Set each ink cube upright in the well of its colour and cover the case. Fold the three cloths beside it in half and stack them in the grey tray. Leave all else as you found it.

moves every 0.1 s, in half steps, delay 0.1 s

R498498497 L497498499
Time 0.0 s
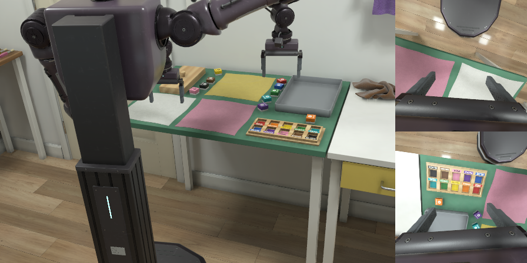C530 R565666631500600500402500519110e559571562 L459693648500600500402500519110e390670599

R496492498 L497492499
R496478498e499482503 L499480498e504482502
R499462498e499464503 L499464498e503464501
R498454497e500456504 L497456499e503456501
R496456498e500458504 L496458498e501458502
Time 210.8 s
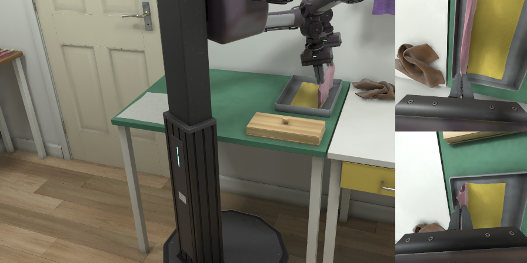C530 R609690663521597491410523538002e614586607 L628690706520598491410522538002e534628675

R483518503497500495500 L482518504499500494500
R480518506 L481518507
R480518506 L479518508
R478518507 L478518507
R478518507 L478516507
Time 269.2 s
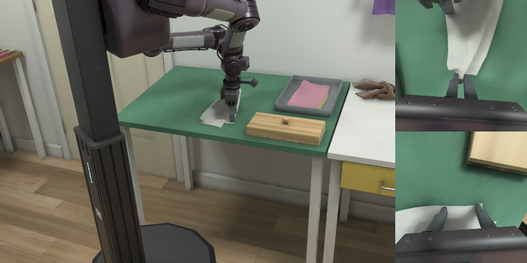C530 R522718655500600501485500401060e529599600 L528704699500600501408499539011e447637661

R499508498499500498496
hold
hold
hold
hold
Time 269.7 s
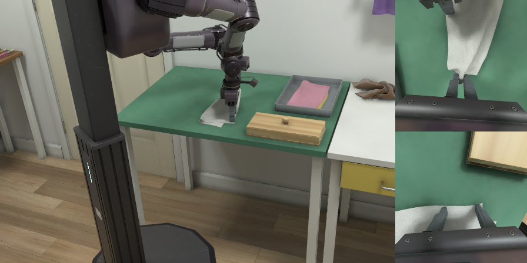C530 R522718656500600501485501401057e529599600 L528704699500600501408499539011e447637661

hold
R500508496500500500495
hold
R499508494498500501495
hold
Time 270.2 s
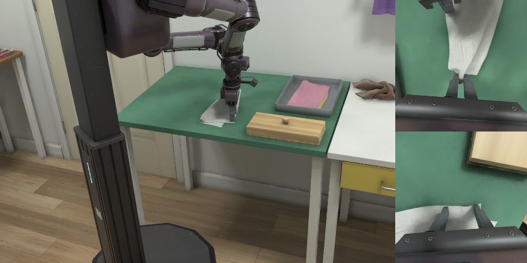C530 R522718656500600500485500401050e529599600 L528704700500600501408499539011e447637661

R497508495499500498494
hold
R499508494500500500495
hold
R499508494499500498494
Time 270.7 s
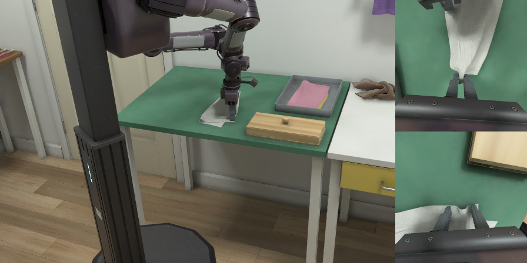C530 R522718656500600501484501401041e529599600 L528704700500600501408499539011e447637661

hold
R498508497500500500494
hold
R497508495498500501495
hold
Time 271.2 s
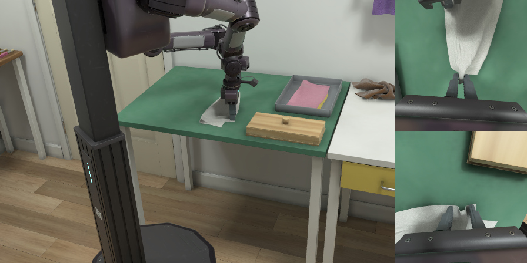C530 R522718656500600501484501401030e529599600 L528704700500600501408499539011e447637661

R497508495500500500494
hold
R499508494499498498495
hold
R499508494500500500494
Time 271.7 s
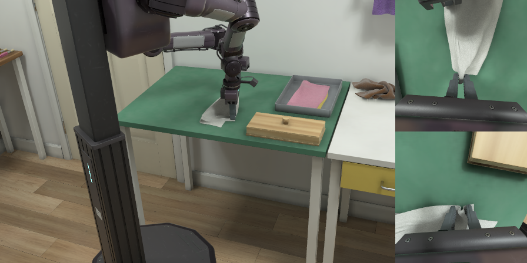C530 R522718656501600501485501401022e529599600 L528704699500600501408499539011e447637661

hold
R497508492498500501494
hold
R499508494499500498493
R499508494499500498493
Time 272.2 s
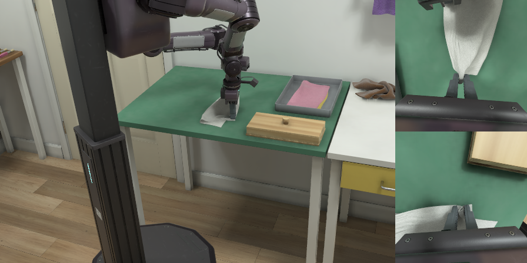C530 R522718656500600501484501401010e529599600 L528704699500600501408499539011e447637661

hold
hold
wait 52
R496498493 L500496500
R494488494 L500494500
R495480496 L499492498
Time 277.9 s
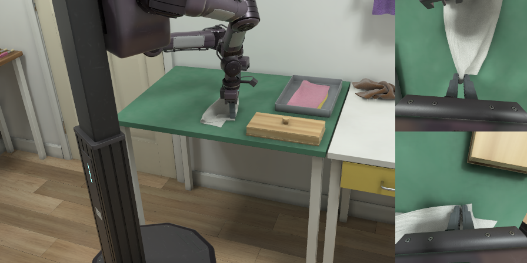C530 R522718656500600501485501401005e529599600 L528704700500600501408499539011e447637661

R495474496498500501495
R496470498 L498494497
R496470500 L499492498
R496472500 L499494498
R496472500 L499494498497500499500
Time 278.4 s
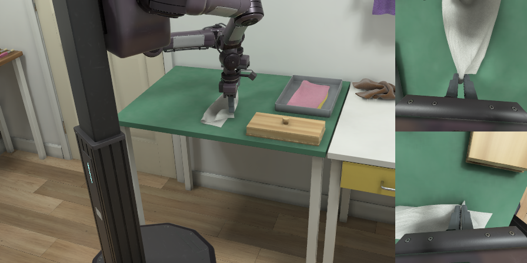C530 R521710656500600500485500401003e532594599 L528702700500600501408499539011e447637661

R494472501 L498494497
R496472500 L498494497
R496472500 L496494498
R494474499
R496484498 L499496498
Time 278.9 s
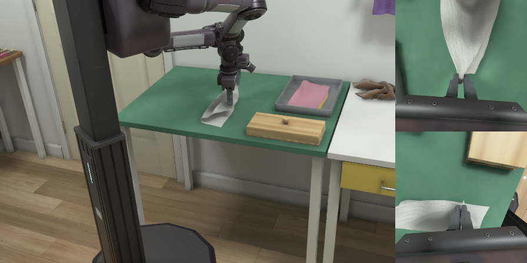C530 R520703657500600500485500401003e534590598 L528701700500600499408500539011e447637661

hold
hold
hold
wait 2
R495498503500504500500 L502498499
R490498506500508500500 L504500500
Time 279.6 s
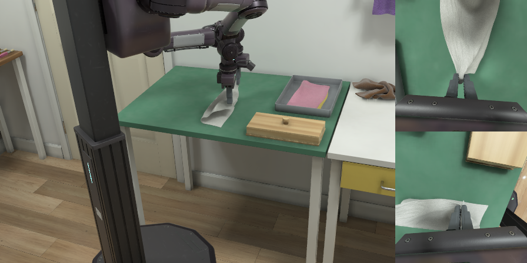C530 R520702657500600500484500401003e535589598 L528701700500600499408500539011e447637661

R488498510500510500500 L509500499
R486498511500512500500 L510500501
R484498512500512500500 L510500501502502499500
R484498512500512500500 L511500498
R484498512502512499500 L512498500
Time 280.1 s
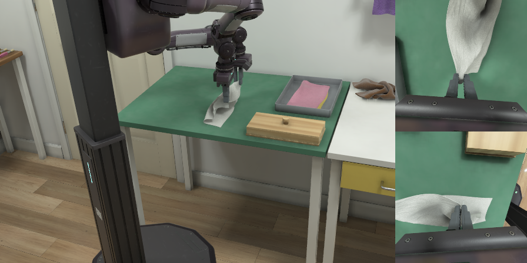C530 R516702660500600499474499403003e532591601 L531702700500600500408500540011e449635662

R484498512502512499500 L510498501
R486498511500512500500 L509500499
R488498507500510500500 L509500499
hold
R497500499
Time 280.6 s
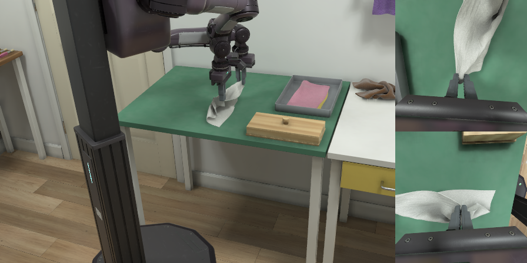C530 R512702664500600500464500407003e529593603 L534702701500600500408500540011e452633663

hold
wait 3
R499498498500502500500
hold
B498502500
B491509500
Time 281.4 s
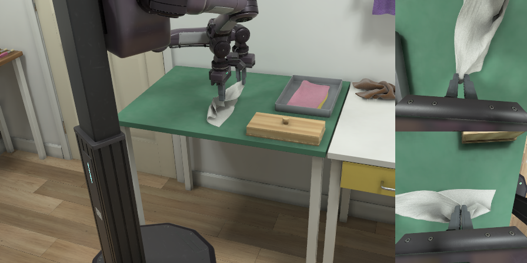C530 R512702664500600500464500407003e529593603 L534702701500600500408500540011e452633663

B481519500
B471529500
B464536500
B459541500
R497498499 B457542501
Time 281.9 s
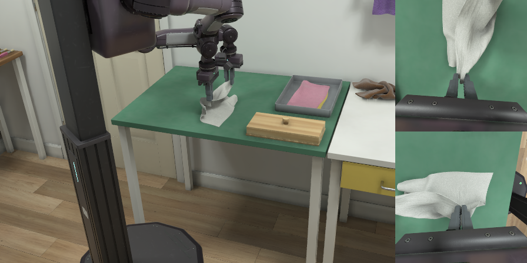C530 R493702667500600500464500407003e506593607 L515702704500600500408500540011e429634667

B458541500
B462538500
B468533500
B475525500
B484516500
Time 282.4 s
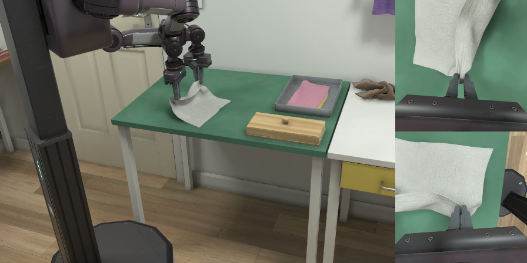C530 R463702673500600500464500407003e479593612 L485702710500600500408500540011e402633673

hold
hold
hold
hold
hold
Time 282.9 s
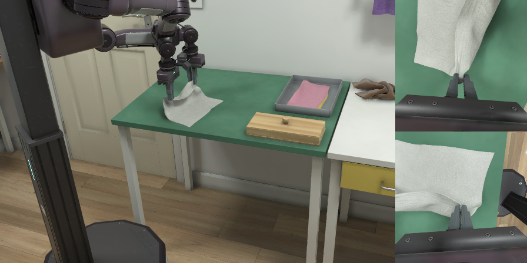C530 R462702673499600500464499407003e477593613 L483702710500600500408500540011e400633673

hold
hold
hold
hold
hold
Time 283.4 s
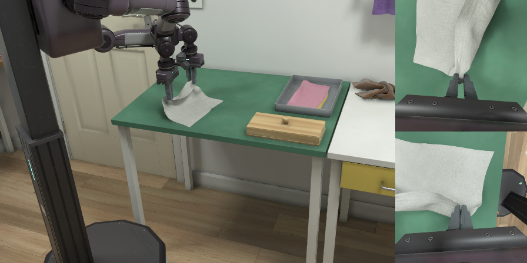C530 R460702674500600500464500407003e476593613 L482702711500600500408500540011e400633673

hold
R498488497 L496488498
R497478499 L494480499
R497470499 L494472501
R499466498 L494468501
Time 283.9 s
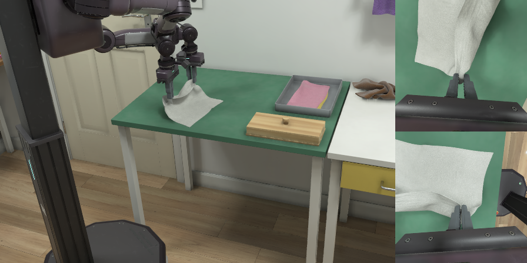C530 R460700674500600500464500407003e477592613 L482700711500600500408500540011e399634673

R499460498 L495460503
R499454498 L495454503
R499450498 L494452501
R497450499 L494452501
R497450499 L495452503
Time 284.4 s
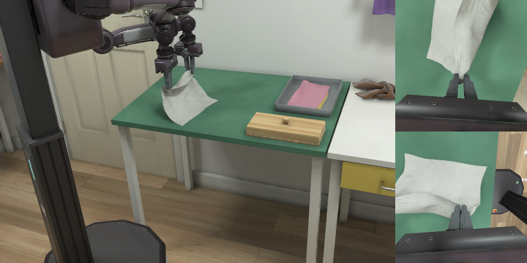C530 R460687674500600500464500407003e481585611 L480688712500600500408500540011e398634672

R497450499 L495452503
R496450498 L495452503
R496450498e507468496 L494452501
R498450497e504458502 L494452501
R497450499e500452507 L494452501
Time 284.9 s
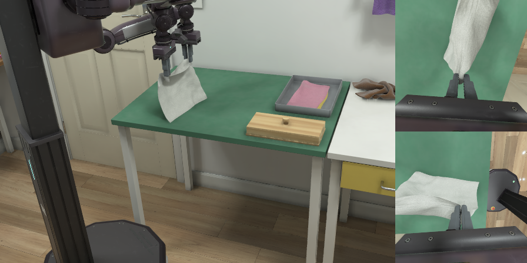C530 R459675674500600500464500407003e483578610 L479676713500600500408500540011e399634671

R497450499e500452504 L497452502
R497450499e498448501 L497452502
R498452497e497448499 L494454501
R496452498e496452498 L496454500
R497454499e496462498 L496454500
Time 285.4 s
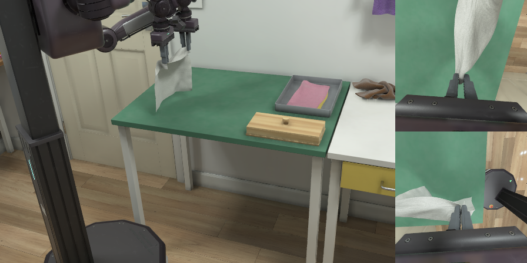C530 R459662675500600500464500407003e483564610 L478664714500600500408500540011e401633672

R498460497 L494462499
R498470497 L497472499
R499482498 L499484498
R499492498 L499492498
hold
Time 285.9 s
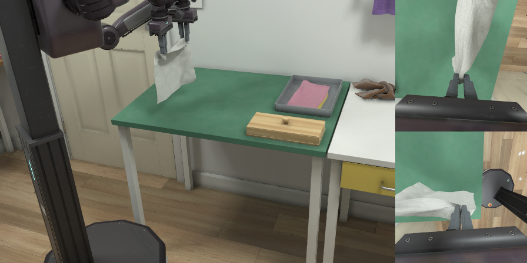C530 R459652675500600500464500407003e483557610 L478655715500600500408500540011e404631672

hold
hold
hold
hold
L499498498
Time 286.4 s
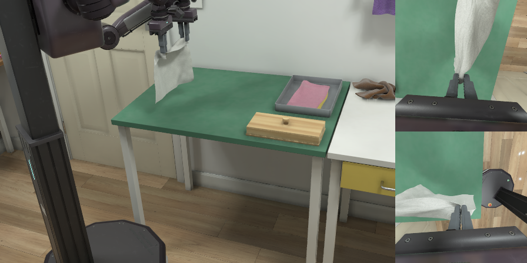C530 R459652675500600500464500407003e483557610 L478655715500600500408500540011e403631672

hold
hold
hold
hold
hold
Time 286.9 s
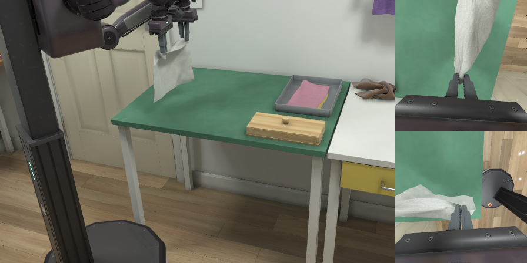C530 R459652675500600500464500407003e483557610 L478655715500600500408500540011e404631672

hold
hold
hold
hold
hold
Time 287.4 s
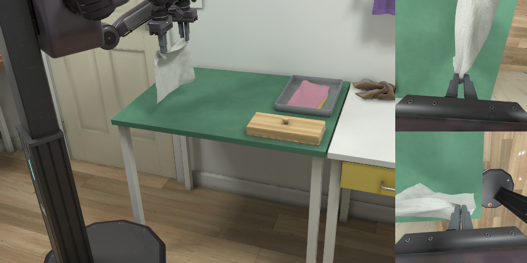C530 R459652675500600500464500407003e483557610 L478655715500600500408500540011e404631672

hold
hold
hold
hold
hold
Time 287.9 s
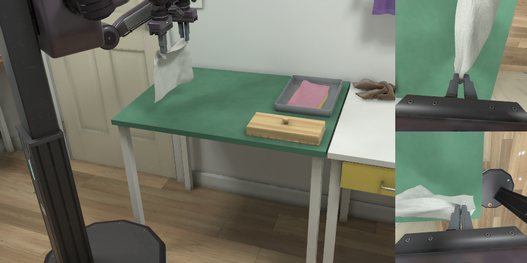C530 R459652675500600500464500407003e483557610 L478655715500600500408500540011e404631672

hold
hold
hold
hold
hold
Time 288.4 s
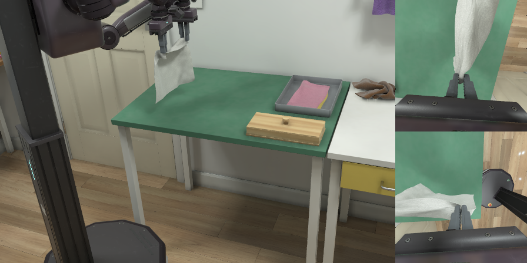C530 R459652675500600500464500407003e483557610 L478655715500600500408500540011e404631672

hold
hold
hold
hold
hold
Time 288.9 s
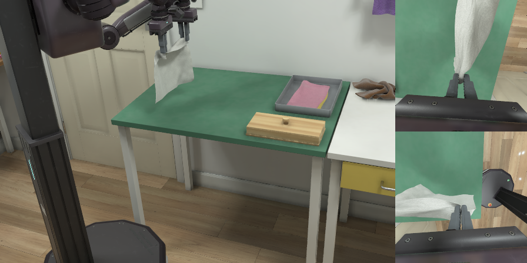C530 R459652675500600500464500407003e483557610 L478655715500600500408500540011e404631672

hold
hold
hold
hold
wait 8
R499508498 L498506497
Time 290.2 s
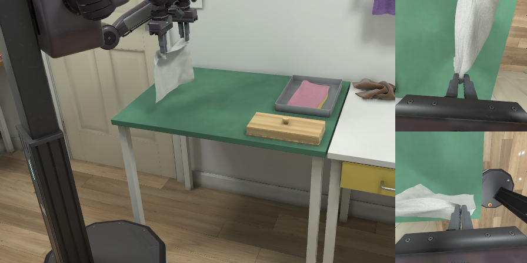C530 R459652675500600500464500407003e483557610 L478655715500600500408500540011e404631672

R499518498 L498516497500498500500
R498524497 L499524498
R498528497 L499526498
R499530498502500499500 L498528497
R499530498 L498528497
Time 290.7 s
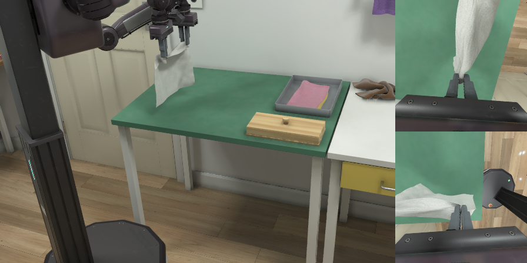C530 R459657675500600500464499407003e482560611 L478660715500600500408500539011e402632672

R498528497 L498528497
R500528496 L499528498
R501528494 L501528497
R504526495 L502526496
R508526495 L506524494
